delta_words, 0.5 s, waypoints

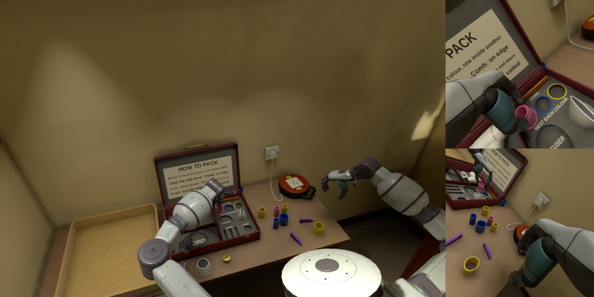R 556 1021 1047, 1 100 1, -66 0 75, 64, tips 21 16 153, 30 100 155, 6 100 154. L -51 1144 1109, 1 100 1, 5 1 -100, 38, tips 21 -28 154, 31 -84 155, 6 -88 154. Base. Camera 1249, -2 57 82, 100 3 0

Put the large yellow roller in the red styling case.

R left 4 down 6 near 4 ccw 3 open 1t500500500i500500500m500500500 L up 12 near 2 open 10t500504500i499493500m500495500 B500500500
